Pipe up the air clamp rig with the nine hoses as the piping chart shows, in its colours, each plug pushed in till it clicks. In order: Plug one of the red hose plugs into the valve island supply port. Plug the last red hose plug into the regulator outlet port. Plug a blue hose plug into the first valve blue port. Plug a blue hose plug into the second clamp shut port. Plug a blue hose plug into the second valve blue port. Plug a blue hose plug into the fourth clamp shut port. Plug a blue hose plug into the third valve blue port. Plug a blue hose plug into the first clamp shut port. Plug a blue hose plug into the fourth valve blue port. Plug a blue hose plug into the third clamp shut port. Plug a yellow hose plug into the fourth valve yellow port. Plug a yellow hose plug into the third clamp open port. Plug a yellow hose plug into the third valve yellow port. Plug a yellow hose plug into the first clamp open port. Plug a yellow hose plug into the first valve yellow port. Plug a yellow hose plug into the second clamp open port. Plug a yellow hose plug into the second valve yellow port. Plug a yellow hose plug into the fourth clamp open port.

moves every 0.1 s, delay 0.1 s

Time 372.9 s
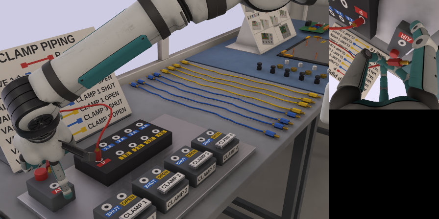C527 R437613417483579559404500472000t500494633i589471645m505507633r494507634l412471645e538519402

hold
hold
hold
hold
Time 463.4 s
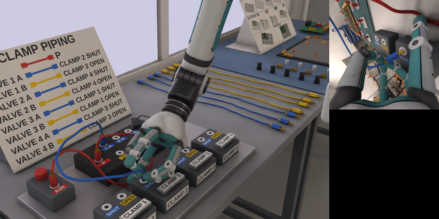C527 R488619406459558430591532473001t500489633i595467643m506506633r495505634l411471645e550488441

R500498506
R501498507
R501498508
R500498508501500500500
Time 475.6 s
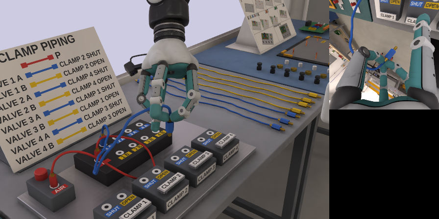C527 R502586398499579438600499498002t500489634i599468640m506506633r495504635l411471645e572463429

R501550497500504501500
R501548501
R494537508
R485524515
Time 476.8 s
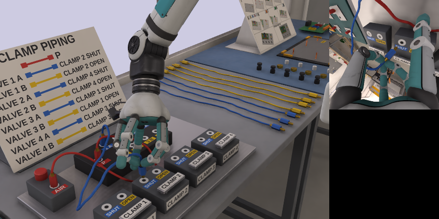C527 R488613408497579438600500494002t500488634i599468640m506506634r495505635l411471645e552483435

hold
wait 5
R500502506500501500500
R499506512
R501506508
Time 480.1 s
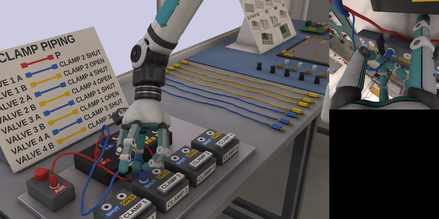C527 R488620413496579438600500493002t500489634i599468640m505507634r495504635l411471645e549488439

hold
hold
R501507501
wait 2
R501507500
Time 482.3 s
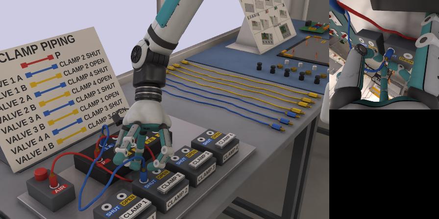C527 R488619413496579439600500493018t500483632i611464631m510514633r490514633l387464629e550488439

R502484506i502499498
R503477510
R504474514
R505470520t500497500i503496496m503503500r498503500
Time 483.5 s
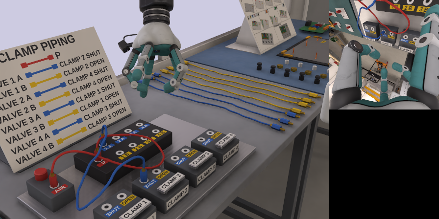C527 R495580439503588453600501508040t500472632i611464631m517523633r484522633l387464629e573464440

R516473519517474503500
R522484520513472504500
R527492521509470504500
R531498521506469502500
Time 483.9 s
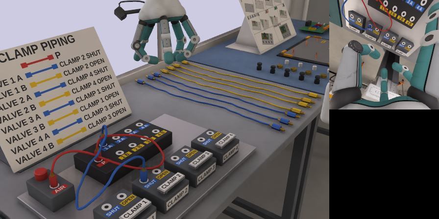C527 R503570449511597478589501546040t500472632i613463629m517523633r484523633l387464629e582458436

R533503521503469502500
R533505521502469502500t500504500m498497500r502497500
R533505522502469502500t500507500m496494500r504494500
R533505521502469502500t500510500m494492500r506492500
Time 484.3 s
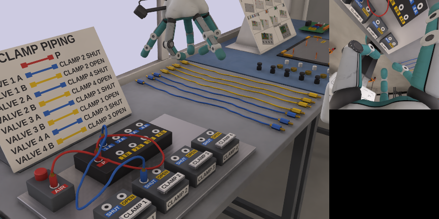C527 R517572459515598489557501582037t500474633i613463629m516522633r484521633l387464629e589455436

R533506521502469502500t500501499i499500501m499499499r501499499
R533507521501469502500t500504497i496501504m497496497r503496497l502500502
R533509520501469502500t500501500i500500501m499498500r501498500l500500499
R532511520501469502500t500503501m498497501r502497501
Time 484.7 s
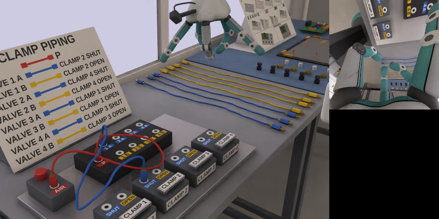C527 R531575468514599497513501599025t500480631i612464630m512517631r488516631l388464630e597452435

R530513519500469502500t500498501m501501501r499501501l499500499
R530516519500470502500t500504498i499500501m498497498r502497498l499500499
R530518519500470503500t500501500i501500499m499499500r501499500l497499497
R529519518499469503500t500502499m499498499r501498499
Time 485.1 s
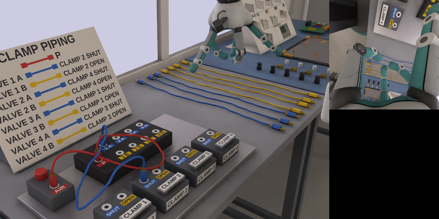C527 R544582477510599503466500594020t500482631i611464631m511515631r489514631l390465632e602451436

R529519518499469502500t500504497i499500501m497496497r503496497l500500499
R529519518499469502500t500509494i495501504m495493494r505493494l503501502
R529520517499469502500t500507496i493502506m495494496r505494496l505502504
R529520517499469501500t500496504i503499497m502503503r498503503l494498494
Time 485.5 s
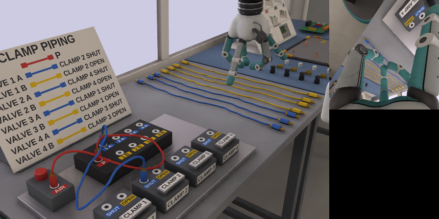C527 R556591485504600504427500568008t500489627i608465634m507510628r493509628l395466636e603451440

R529520518498469501500m503505505l493497494
R527520517498469501500i504499496r497505504l492497493
R526522516498469500500i504499496l496498496
R523524514499468500500l496499496
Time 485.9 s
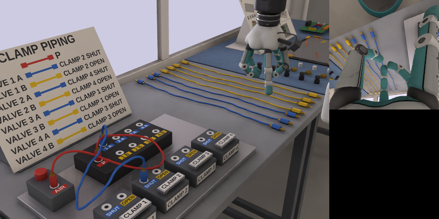C527 R568600493501600502404500527017t500483632i609465633m510513632r490513632l392465633e602454449

R520526512499469500500i504499496
R516529508499469500500l497499498
R510532505500469500500
R506534503500469500500l496499496
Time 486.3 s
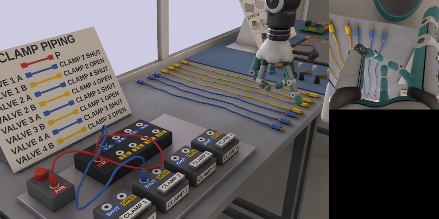C527 R575613498500600500402500479018t500483632i608465633m510514633r490513632l391465633e598460462

R503535501500470500500i506498494l496499496
R502530499501475500500l497499497
R501521499501482500500
R501513499501489500500i504499496
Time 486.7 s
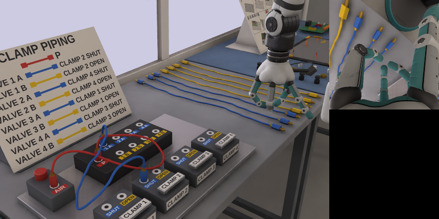C527 R576627499500600500419500441018t500483632i610465632m510514633r490513632l388464629e592469472

R501507499500494500500i504499496
R501503499500497500500
hold
hold
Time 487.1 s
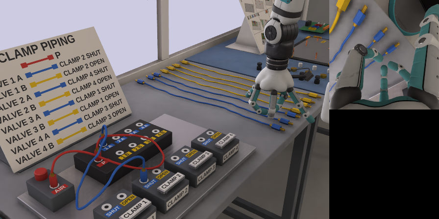C527 R576631498500600500425500434018t500483632i610465631m510514633r490513632l388463629e591470474

hold
R500506499500496501500
R499512498500493501500
R498514497500493500500i504498496
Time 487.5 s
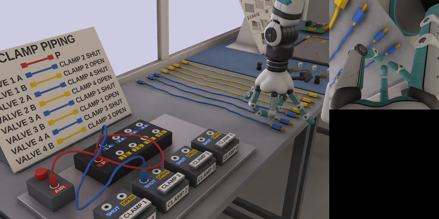C527 R576633498500600500428500430018t500483632i611464631m510514633r490513632l388463629e590472476

R498514497500494500500
R499513497i503499497
R500510498500498500500i500500499
R500506498
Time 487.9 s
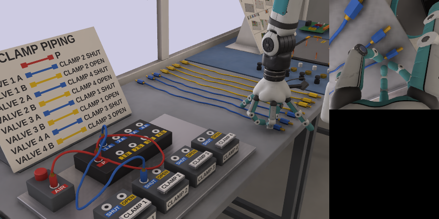C527 R575639497500600500433500426018t500483632i613463629m510514633r490513632l388463629e587477479

R499503498i501500499
R499501498i502499498
R499501498i502499498
R499502498i504499496
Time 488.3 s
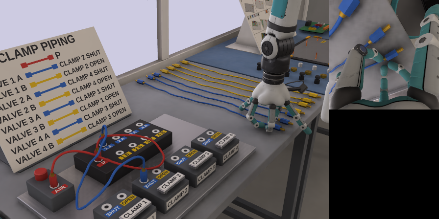C527 R574640496500600500433500426018t500483632i610464632m510514633r490513632l388463629e586478479

R500503499i503499497
hold
Rt500500501i503499497
Rr500501501
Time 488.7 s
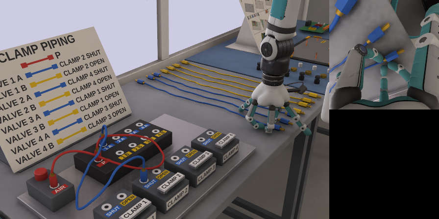C527 R574641496500600500433500426018t500483632i611464631m510514632r490513632l388463629e585479479

Rt500503501i502499498m498498501r502498501
Rt500504501m497497501r503497501
Rt500504500m497496500r503496500
Rt500505500m497496500r503496500
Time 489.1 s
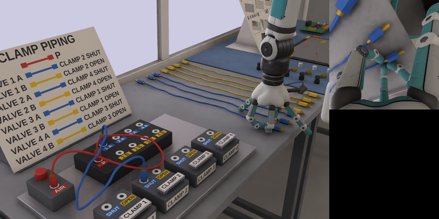C527 R574641496500600500433500426010t500487632i612463630m508511632r492511632l388463629e585478479

Rt500505500m497496500r503496500
hold
Rt500499500m500501500r503496500
Rt500499500m500501500r504496501
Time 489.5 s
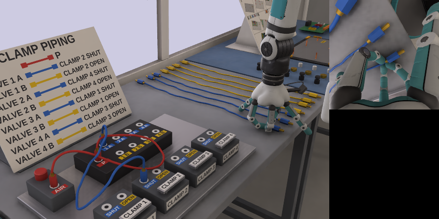C527 R574641496500600500433500426005t500490633i612463630m507509633r493508633l388463629e585478479

Rr504495501
Rr505495502
Rt500503498m498498498r502499498
Rt500508494i498501502m495494495r504496494l504501504
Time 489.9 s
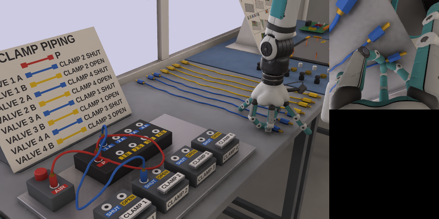C527 R574641496500600500433500426005t500488634i612463630m508510633r495504634l388463629e585478479

Rt500512491i495502505m493491492r506494491l506502505
Ri492503507r507493492
R501499500i492503506l506502505
R502496499t500510492i493502505l506502505
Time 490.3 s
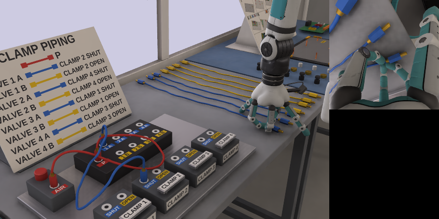C527 R574641496500600500433500426003t500490632i605466636m507508632r495505632l392465633e585478479

R502492499t500509493i494502505m494493494r506494493l506502505
R501490500t500506496i494502504m496496496r504496496l506502505
R501489500t500505497i494502504m497496497r503497497l506502504
R501488499l506502504
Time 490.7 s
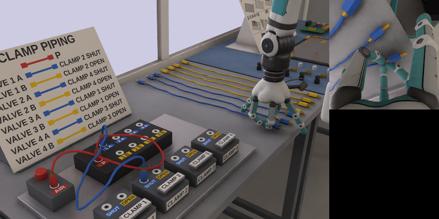C527 R574637496500600500433500426003t500490632i598468641m507509632r495506633l399467639e587475477

R501490499i496501502m497496497l503501502
R500493500l504501502
R501496500i497501501l504501502
R501498500i497501501l503501502
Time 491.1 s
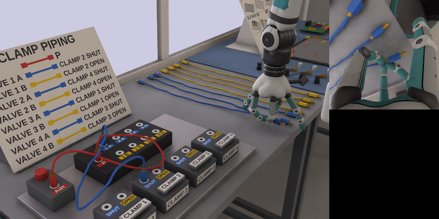C527 R574634496500600500433500426003t500490633i594470643m507509633r495506633l404469642e588473475

Ri497501501l504501502
Ri496501502
Rl502501501
Rl502501501
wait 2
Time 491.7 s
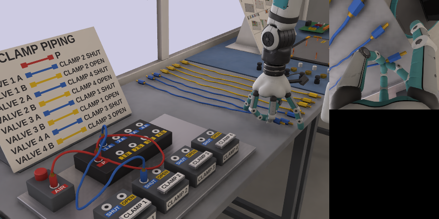C527 R574634496500600500433500426003t500490633i589471645m507509633r495506633l409470645e588473475

R500500499
Rl501501500
hold
Rl501500500
R501497500501502500500l501500500
R500489499501507500500
